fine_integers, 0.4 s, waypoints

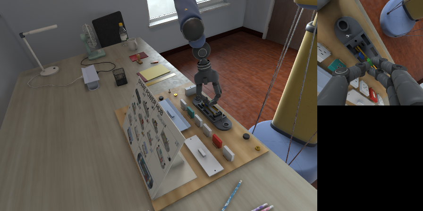R 608 -254 89, -1 24 -97, -60 78 20, 0, tips 0 -10 176, 15 10 178, -15 2 175. Camera 1191 188 707, -41 -64 -65, -77 62 -13
60849,-25407,8879,-9671,29009,3522,0,0,-968,17558,1517,1047,17818,-1517,226,17544

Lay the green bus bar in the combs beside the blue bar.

61012,-25135,8493,-9606,28969,4767,0,0,32,17158,1517,-453,17118,-1517,-205,17327
